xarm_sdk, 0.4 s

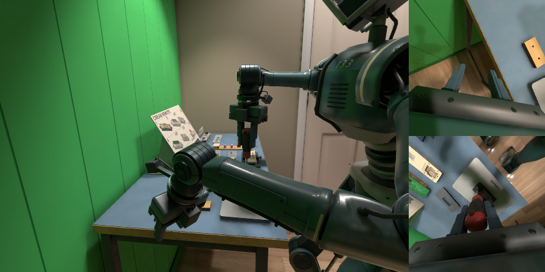R 368 29 182, 3 -2 -100, -85 53 -4, 32. L 527 317 63, 40 -28 -87, -56 -83 0, 48. Base. Camera 349 712 381, 22 -94 -25, -98 -21 -4
right.set_servo_cartesian([367.5, 29.0, 182.2, -177.8, -0.2, -121.8])
right.set_gripper_position(249)
left.set_servo_cartesian([527.3, 317.3, 62.7, 179.7, -29.0, -34.0])
left.set_gripper_position(373)
base.move(0.0, 0.0, 0.0)

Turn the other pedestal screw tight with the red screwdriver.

right.set_servo_cartesian([367.7, 29.0, 175.3, -177.8, -0.2, -121.8])
right.set_gripper_position(205)
left.set_servo_cartesian([527.1, 317.1, 62.6, 179.7, -29.0, -34.0])
base.move(0.1, -0.1, 0.0)
